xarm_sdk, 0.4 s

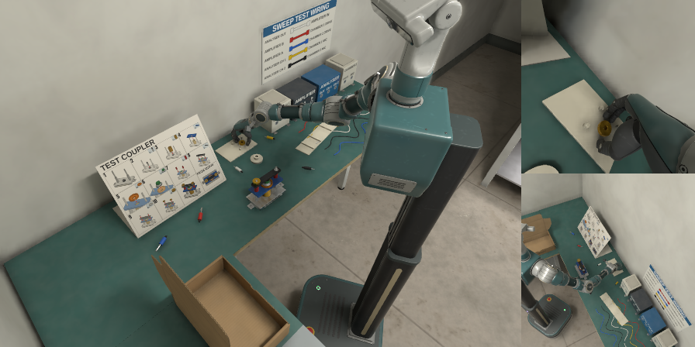R 608 -417 21, 0 0 -100, 98 -22 0, 39, tips 15 20 124, 24 74 126, 6 74 126, -10 40 66, -22 39 59. Base. Camera 167 746 1113, 20 -66 -72, -96 -29 0
arm.set_servo_cartesian([608.1, -416.6, 21.3, 179.9, 0.0, 77.5])
arm.set_gripper_position(346)
arm.move_thumb(14.6, 19.8, 124.3)
arm.move_index(23.8, 73.8, 125.5)
arm.move_middle(6.0, 74.1, 125.6)
arm.move_ring(-9.6, 40.4, 65.6)
arm.move_little(-21.7, 39.2, 59.1)
base.move(0.0, 0.0, 0.0)

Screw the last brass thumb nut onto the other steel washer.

arm.set_servo_cartesian([608.7, -416.0, 21.1, 179.9, 0.0, 77.5])
arm.set_gripper_position(250)
arm.move_thumb(14.6, 24.8, 124.3)
arm.move_index(23.8, 67.8, 125.5)
arm.move_middle(6.0, 68.1, 125.6)
arm.move_ring(-9.6, 40.6, 65.6)
arm.move_little(-21.5, 39.2, 59.2)
